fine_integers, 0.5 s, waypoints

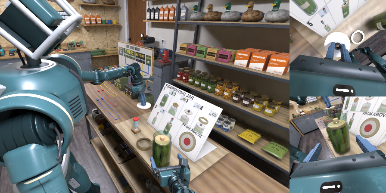R 449 -117 125, 11 98 -17, 99 -12 0, 110. L 455 246 209, 24 -15 -96, -54 -84 -1, 20. Camera 214 -573 663, 26 86 -44, 96 -29 1
44908,-11740,12542,-14255,-12703,-12016,11000,45543,24593,20935,29146,-8638,4158,1985

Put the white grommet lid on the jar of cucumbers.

44889,-11757,12551,-14248,-12701,-12021,11000,45828,5077,22485,27314,-12588,3896,187
